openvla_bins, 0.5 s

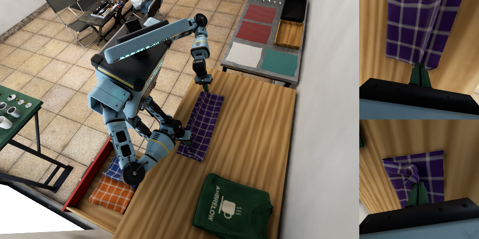R 52 144 1094, 42 55 72, -86 0 50, 2. L 192 -210 1286, 32 65 69, -85 -11 51, 2. Base. Camera 1852, -5 -51 -86

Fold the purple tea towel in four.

163 121 86 134 111 138 0 170 120 78 128 117 137 10 128 128 128
